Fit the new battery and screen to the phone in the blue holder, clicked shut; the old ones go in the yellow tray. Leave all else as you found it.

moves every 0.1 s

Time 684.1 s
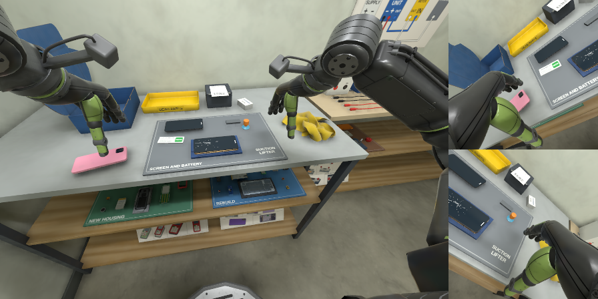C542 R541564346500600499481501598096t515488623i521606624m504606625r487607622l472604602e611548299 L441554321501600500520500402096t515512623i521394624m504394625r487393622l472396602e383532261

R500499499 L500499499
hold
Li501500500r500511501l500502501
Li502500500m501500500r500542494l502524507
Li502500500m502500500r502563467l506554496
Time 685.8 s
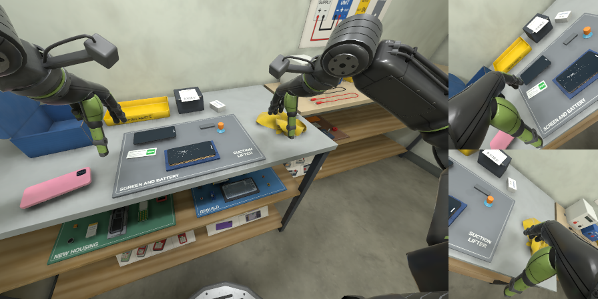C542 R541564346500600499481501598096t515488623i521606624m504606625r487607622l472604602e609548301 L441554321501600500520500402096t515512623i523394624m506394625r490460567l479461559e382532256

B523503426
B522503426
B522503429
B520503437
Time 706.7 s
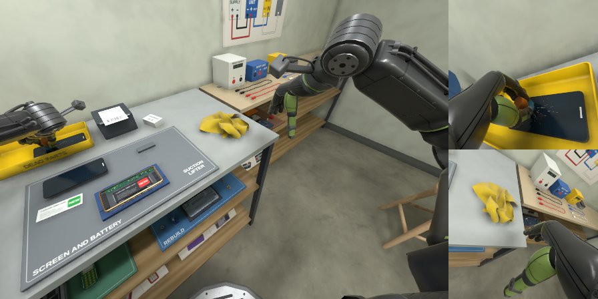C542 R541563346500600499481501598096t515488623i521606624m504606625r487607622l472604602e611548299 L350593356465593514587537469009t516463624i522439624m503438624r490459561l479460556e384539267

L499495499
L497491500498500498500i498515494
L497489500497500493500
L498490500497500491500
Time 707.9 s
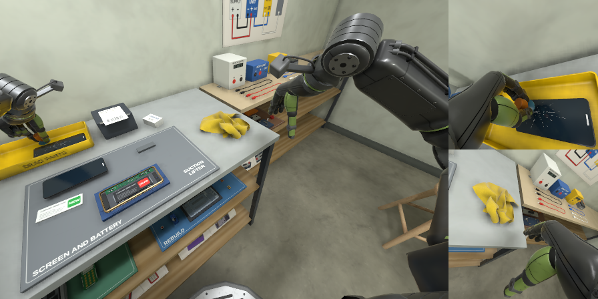C542 R541563346500600499481501598096t515488623i521606624m504606625r487607622l472604602e611548298 L349587356490599504594510466009t516464624i521440624m504439624r490459561l479460556e387538269

hold
L502498498500501500500
L512495493500508500500
L524492488499516499500
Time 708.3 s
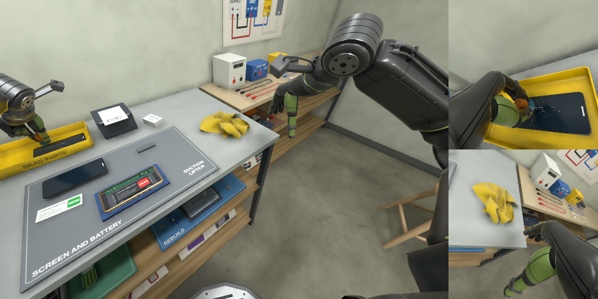C543 R541564346500600499481501598096t515488623i521606624m504606625r487607622l472604602e611548298 L353586354491599505591510459009t516464624i521440624m504439624r490459561l479460556e385537266

L535488482499523499500e481490466
L544487479499528499500
L547487477499530498500
L548489477498531498500
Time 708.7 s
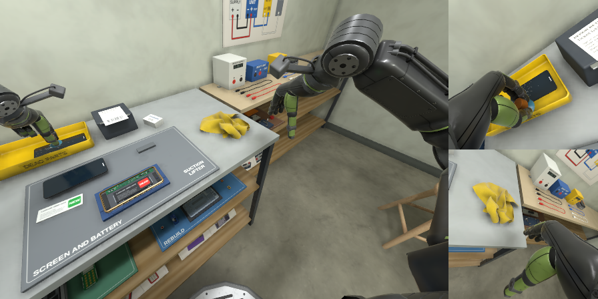C542 R541564346500600499481501598096t515488623i521606624m504606625r487607622l472604602e611548299 L371582346495600506566508425009t516464624i521440624m504439624r490459561l479460556e377535251

L548491478498531498500
L549494478498531498500
L549497478498531498500e494503481
L549498477497530499500
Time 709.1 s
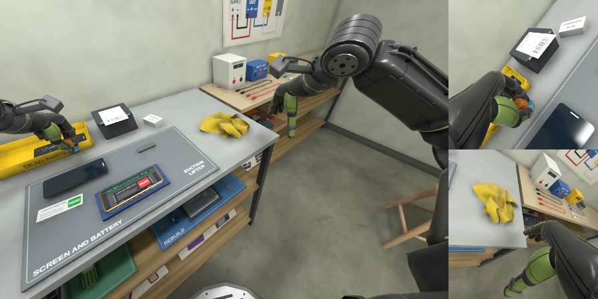C542 R541564346500600499481501598096t515488623i521606624m504606625r487607622l472604602e611548299 L393580337499600504526504403009t516464624i521440624m504439624r490459561l479460556e373537240

L549499477497530499500
L549499478498531499500
L549501478498532499500
L549503478498531499500
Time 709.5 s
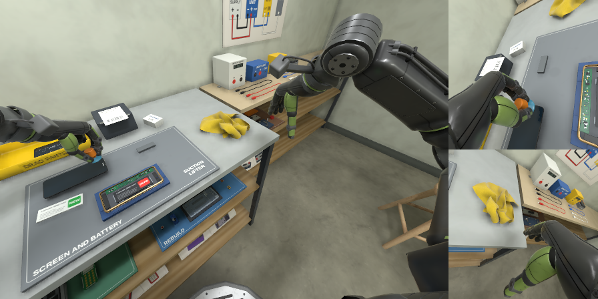C542 R541564346500600499481501598096t515488623i521606624m504606625r487607622l472604602e611548299 L414580327500600501480501402009t516464624i521440624m504439624r490459561l479460556e372539237

L550506478498531500500e501498504
L549508478499531500500e502497507
L548509478499530499500
L545510480499529499500
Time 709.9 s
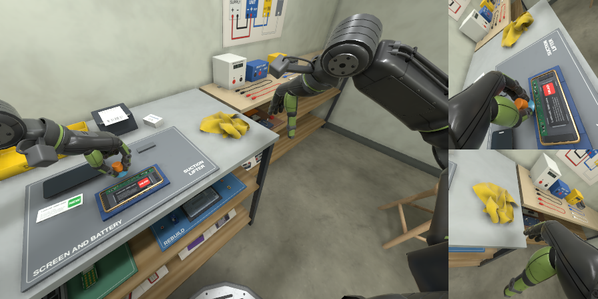C542 R541564346500600499481501598096t515488623i521606624m504606625r487607622l472604602e611548299 L435584318500600500439500421009t516464624i521440624m504439624r490459561l479460556e372538240

L536507484499523500500
L524505489499515500500
L512502494500508499500
hold
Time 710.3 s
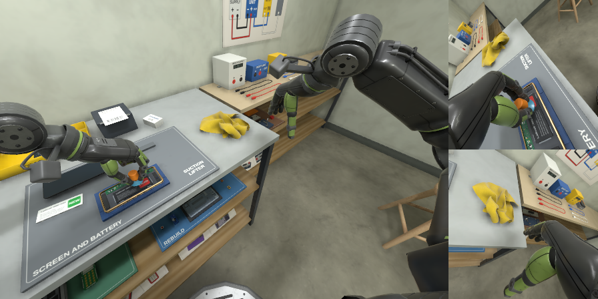C542 R541564346500600499481501598096t515488623i521606624m504606625r487607622l472604602e611548299 L444586314500600500425500434009t516464624i521440624m504439624r490459561l479460556e374539245

L500499499
hold
hold
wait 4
L499505498501499500500
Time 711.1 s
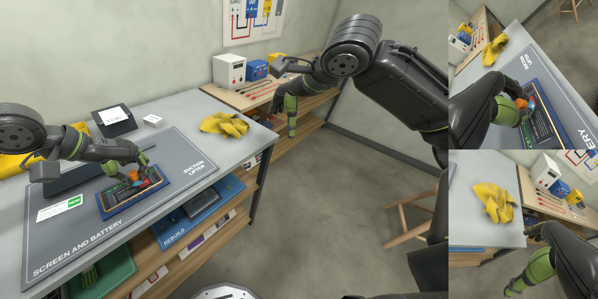C542 R541564346500600499481501598096t515488623i521606624m504606625r487607622l472604602e611548299 L444586314501600500425500434009t516464624i521440624m504439624r490459561l479460556e374539245

L498511497502499500500
L499511497
L500507498
L500504499
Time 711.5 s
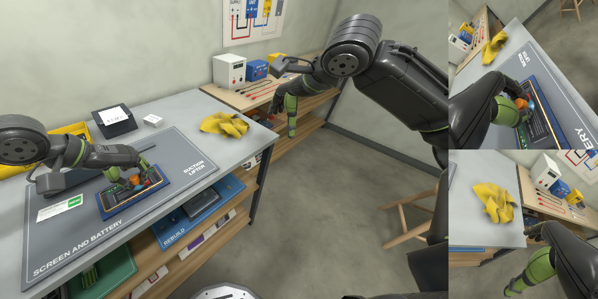C542 R541564346500600499481501598096t515488623i521606624m504606625r487607622l472604602e611548299 L444590314501600502425502434009t516464624i521440624m504439624r490459561l479460556e373541243

hold
L500503499
L500502499
L500498499
L500492499
L500486499
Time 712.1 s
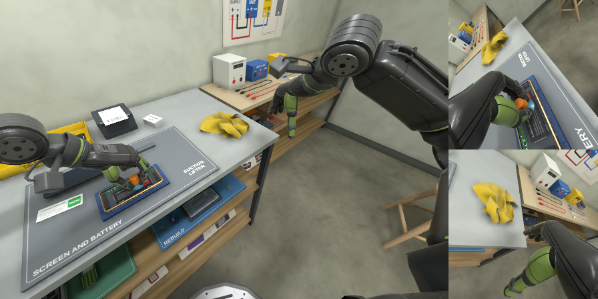C542 R541564346500600499481501598096t515488623i521606624m504606625r487607622l472604602e611548299 L444589313501600501425501434009t516464624i521440624m504439624r490459561l479460556e373540243

L500483499e501493499
L500485499e501492499
L500488500
L500493500
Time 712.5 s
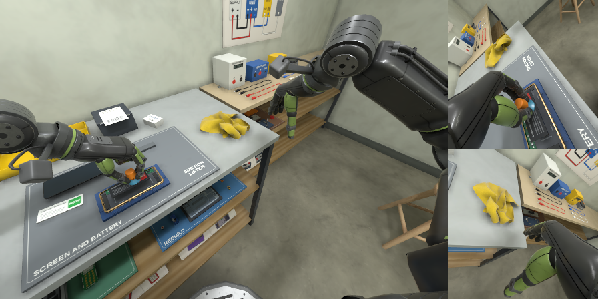C542 R541564346500600499481501598096t515488623i521606624m504606625r487607622l472604602e611548299 L443583314501600501425501434009t516464624i521440624m504439624r490459561l479460556e373538243

L500496499
hold
hold
L485497503500494500500
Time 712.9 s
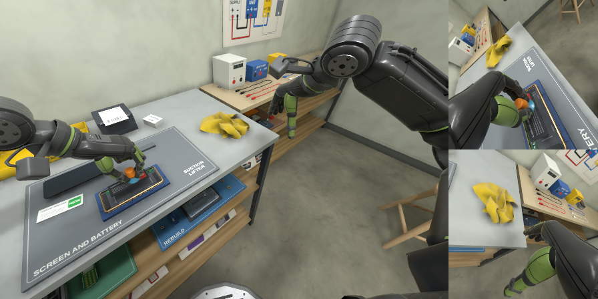C542 R541564346500600499481501598096t515488623i521606624m504606625r487607622l472604602e611548299 L443582313501600501425501434009t516464624i521440624m504439624r490459561l479460556e373538243

L469495508500488500500
L455494511500483500500
L446493514500479500500
L444492515500477500500
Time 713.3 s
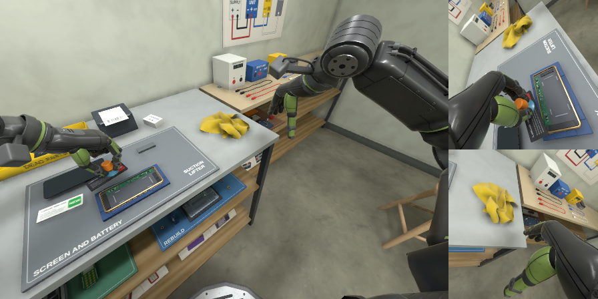C542 R541564346500600499481501598096t515488623i521606624m504606625r487607622l472604602e611548299 L425580318501600501444501417009t516464624i521440624m504439624r490459561l479460556e371541235

L443493515500477501500e497502485
L443494515500477501500e498501488
L443496515500477501500e499501493
L444498515500478501500e500500498
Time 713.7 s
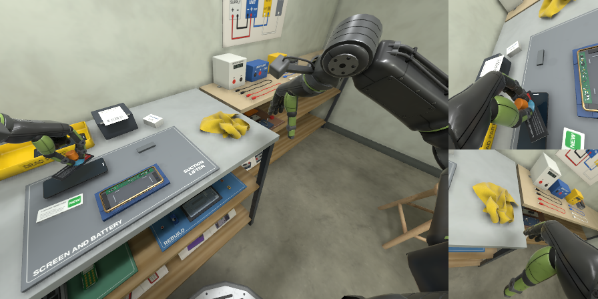C542 R541564346500600499481501598096t515488623i521606624m504606625r487607622l472604602e611548299 L400578325500600501475501403009t516464624i521440624m504439624r490459561l479460556e370542231

L443498515501478501500
L443499515500477501500
L443499515500477500500
L444500516500477501500
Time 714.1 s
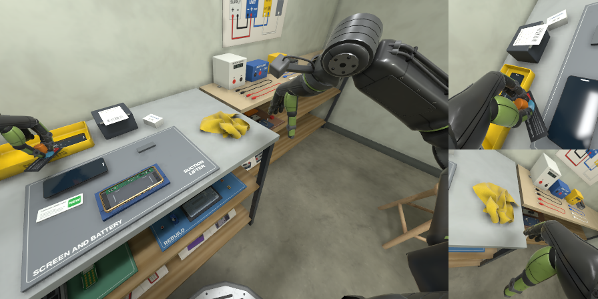C542 R541563346500600499481501598096t515488623i521606624m504606625r487607622l472604602e611548299 L375578331500600500509500400009t516464624i521440624m504439624r490459561l479460556e371541232

L444501516500477501500e504493516
L445502516500478501500e506491520
L444502516501478501500
L446503516501478501500
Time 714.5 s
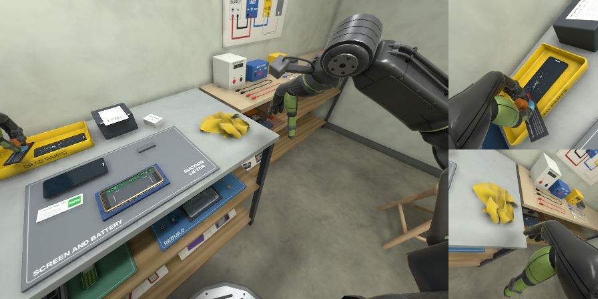C542 R541564346500600499481501598096t515488623i521606624m504606625r487607622l472604602e611548299 L349579338500600500542500409009t516464624i521440624m504439624r490459561l479460556e373539241

L448503515500479501500
L460503512500483501500
L473502509501488501500
L487499505
